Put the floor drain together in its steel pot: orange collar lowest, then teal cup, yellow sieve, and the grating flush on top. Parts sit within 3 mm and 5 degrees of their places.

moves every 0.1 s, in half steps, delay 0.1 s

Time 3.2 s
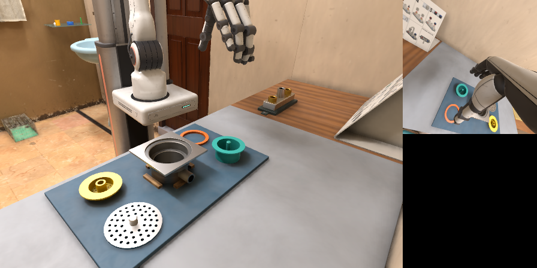C530 R516530416500600500566500425136t521485675i530648677m506649678r482650673l460647646e437467527

hold
Ri499500500m500498500
Ri497500500m500473498r500485502l500497502
Ri494500500m501437479r501441491l502469509
Ri493500499m502422446r502416458l509424494
Rm503444439r503429424l511413454
Rm502477456r501467433l506445432
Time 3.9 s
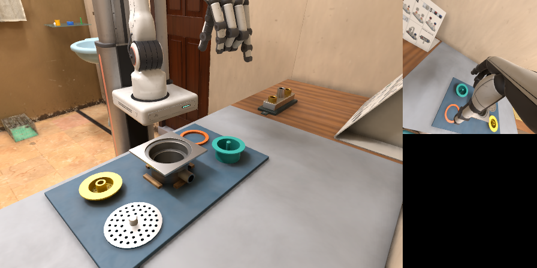C530 R516530416500600500566500425100t521484675i523644678m508567629r484563631l468570639e437467527

Rr501494465l502484451
R500500500m500498491l499503479
Ri499501500m500500494r501500497l501501494
R496502499500504498500t500506501i499496500m500500495r501500498l501501496
R492508499498510498500t500511501i500490500
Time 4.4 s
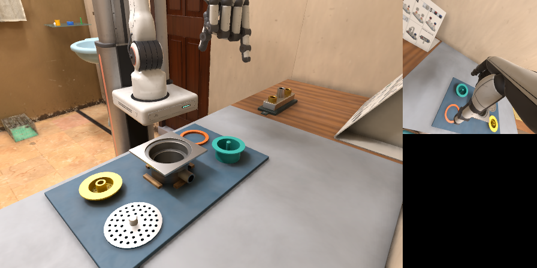C530 R516530416501600500565499424095t521486676i521642678m509562606r486557594l470555586e436467527

R488514498499518496500t500513501i500488500
R484520497499524496500t500513500i500489500
R481524494497528493500t500512500i500488500
R481526494497532493500t500513500i500488500
R479528494497536493500t500513500i500489500
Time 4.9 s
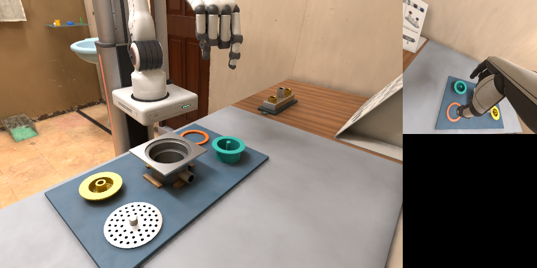C530 R512536415506600498545496411064t522506677i521622678m509562605r486557594l470555585e434468531

R479530494497536493500t500512500i500488495l500500499
R479530494497534493500t500510499i500488489
R477530494497536493500t500509494i501488482
R479528494497536493500t500510486i502489483
R479530494497536493500t500509484i502490490
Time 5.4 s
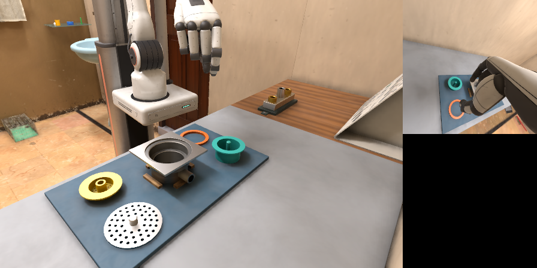C530 R507544413513599493512492401036t522525670i523602660m509562605r486557594l469555585e431469534

R479530494497536495500t500503491i502490496
R481530494499534496500t501505491i501494500
R479532494499536494500t502510494i501495500
R479530494497536493500t502511495i500496500
R478528496497536493500t501509498
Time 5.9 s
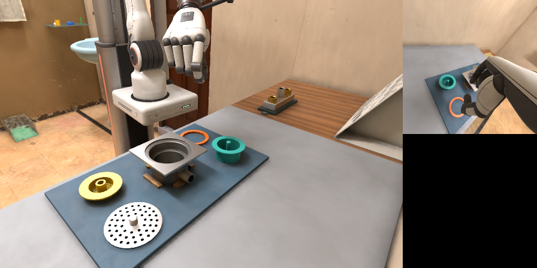C530 R501553411516598487478491403018t524537655i525591657m509562605r486557594l469555585e430469532

R481528494497536493500
R481530494497536493500i500499500
R481530494497536493500
R481530494497536493500t500501500
R481530494499534494500t500499500i500497499
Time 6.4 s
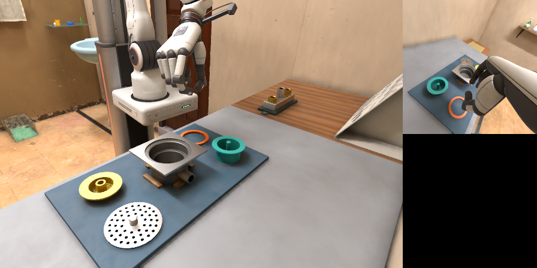C530 R496561410518596479446491416012t524542655i525590657m509562605r486557594l469555585e433467526

R481530494499534494500t501503499i501494498m500500497r500501497l501500497
R480530496499536494500t501501500i500500499m500500501r500501500l501500500
R480532496499536494500i500501500m500500501r500500501
R481532494497534493500
R485536495499530494500
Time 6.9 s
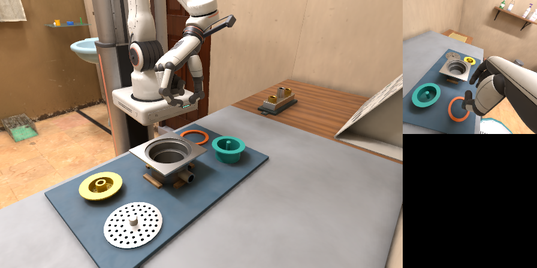C530 R491569408516595473423495436010t525544654i525589656m509561605r486557594l470555584e439466520

R487542496499526494500
R491544496499518496500
R494540499500508498500
R498526502500502500500
hold
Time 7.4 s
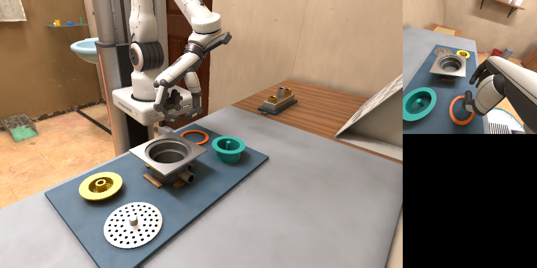C530 R489580407515594469413498451010t525544655i525589656m509561605r486557594l470555585e446466512

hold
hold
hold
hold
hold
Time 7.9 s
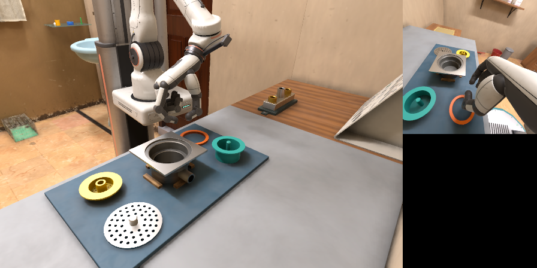C530 R489580407515594469413497450010t525544655i525589656m509561605r486557594l470555584e446466512

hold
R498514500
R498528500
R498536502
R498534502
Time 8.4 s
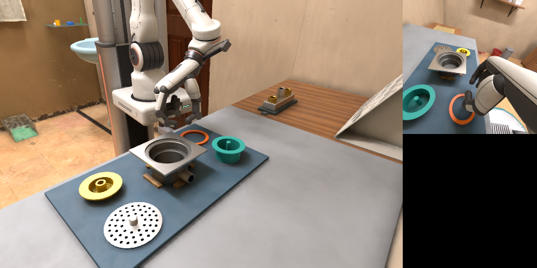C530 R488584407515594469413498450010t525544655i525589656m509561605r486557594l470555584e448466510

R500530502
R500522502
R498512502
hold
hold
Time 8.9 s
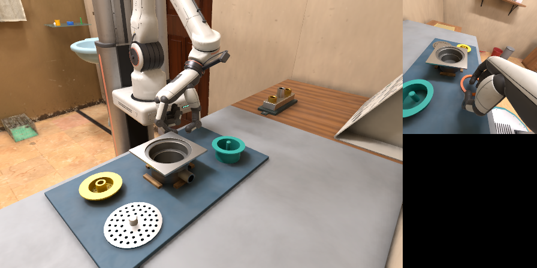C530 R488591408515594469413498450010t525544655i525589656m509561605r486557594l470555584e451466507

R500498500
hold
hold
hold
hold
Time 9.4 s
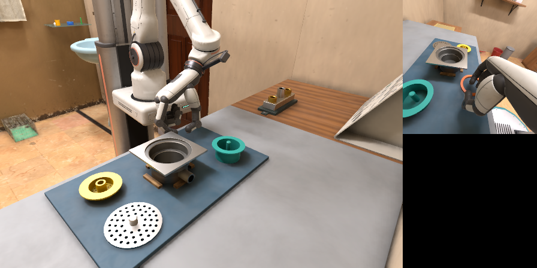C530 R488591408515594469413498450010t525544655i525589656m509561605r486557594l470555584e451466507

hold
R485498491500498500500
R469500482500496500500
R456500476500492500500
R450500473500490500500
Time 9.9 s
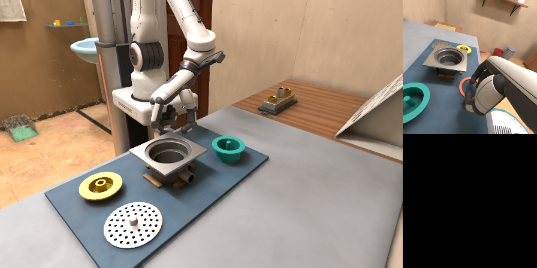C530 R484591405516594470414498448010t525544655i525589656m509561605r486557594l470555584e450466507

R448498474500492500500
R452498475498494500500
R463498479498494502500
R474500485500496502500
R487498494
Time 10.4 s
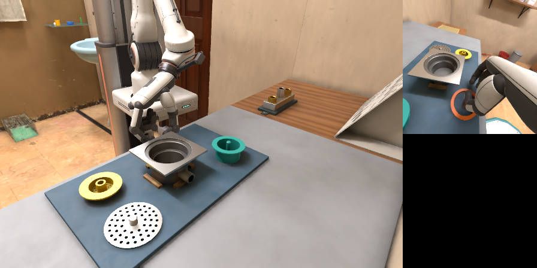C530 R472591398519594472419498441010t525544655i525589656m509561605r486557594l470555585e447466510

R494498499
hold
hold
hold
hold
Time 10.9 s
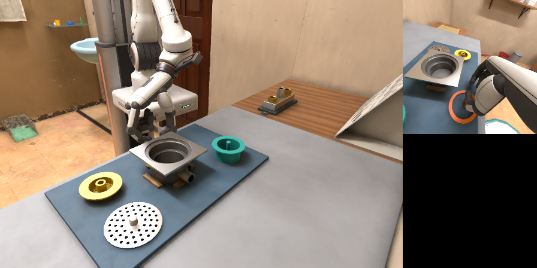C530 R471591398518594471419498442010t525544655i525589656m509561605r486557594l470555585e447466510

hold
R502514500
R502530500t500503500i500498500
R502530500t499505500i500496500
R500522502i500495500
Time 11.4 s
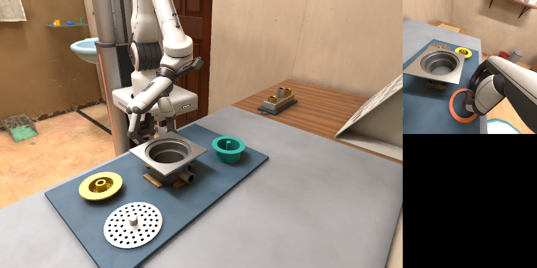C530 R472595398518594471419498442007t525546655i525588656m509561605r486557594l470555585e449466506

Rt500503500i501495500
R500502500t500502500i500495500
Rt500502500i500495500
Rt500503500i500495500
Rt500504500i500495500
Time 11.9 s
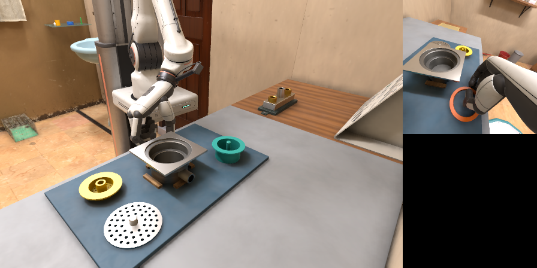C530 R472597398518594471419498442000t524550655i526581657m509561605r486557594l470555585e449466505

Rt500504500i500495500
Rt500504500i501495500
Rt500504500i501495500
Rt501501499i501498498r500500499
Rt501504497i501495496m500501497r500501496l500501497
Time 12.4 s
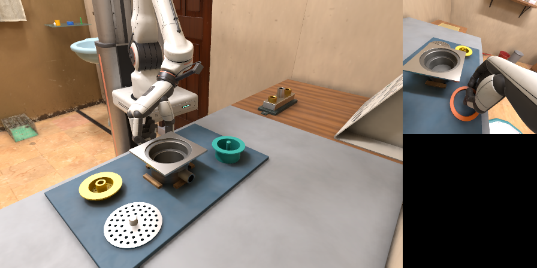C530 R472597398518594471419498442000t524553656i527577658m509561605r486557594l470555584e449466505

Rt501507496i501493495m500500495r500500496l501500496
Rt501507496r500500496l501501496
R498500502t501508496m500500495r500500496l501501496
R496498509m500500496r499500496
R494494519m500500496r499500496l500501497
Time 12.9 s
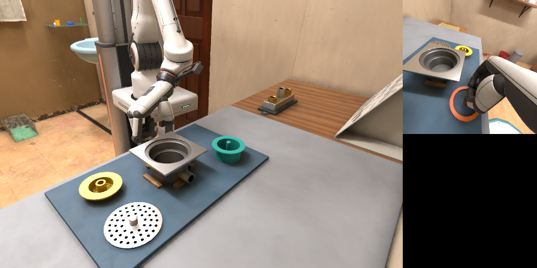C530 R471597398518594471419498442000t524553655i526577657m509562598r486557587l470557578e449466506

R494494521m500500496r500501496l500501497
R495496517m500500496r500501496l500501497
Rm500500496r500501496l500501497
R499500504m500500496l500501497
Rm500501497r499502498
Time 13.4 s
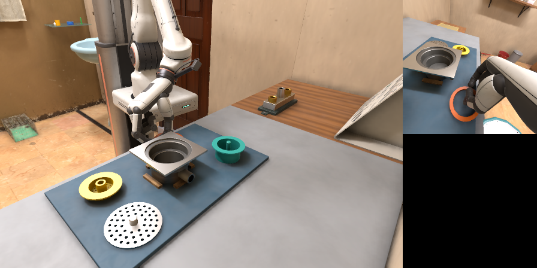C530 R470596402518594471419498442000t524553655i526577657m509562592r486558581l469559574e447466509

hold
R498496500i501493497m500502498r500502499
R498480500r500502498
R500460500
R500440502
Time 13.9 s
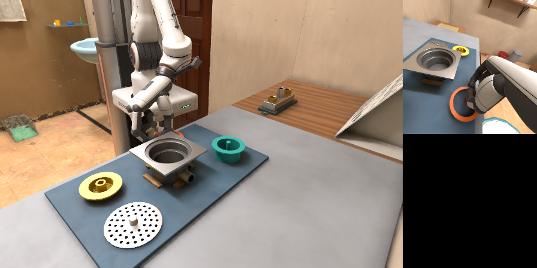C530 R470592402518594471419498442000t524553655i526577657m509564589r486561579l469559573e445466512

R500428500
R501418486500500500500
R504416466500502502500
R508440436497504504500
R511472408497506506500
